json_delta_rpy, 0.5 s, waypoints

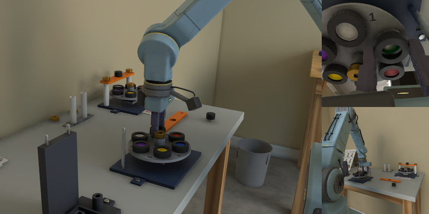R 526 222 69, 1 -1 -100, 14 -99 1, 37. Base. Camera 224 867 367, 39 -86 -32, -90 -43 5

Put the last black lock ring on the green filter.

{"arm": {"position": {"x": 0.5, "y": 0.0, "z": -8.7}, "rotation": {"roll": 0.4, "pitch": 0.1, "yaw": 0.1}, "grip": 0.37}, "base": {"forward": -0.1, "left": 0.0, "turn_left": 0.0}}
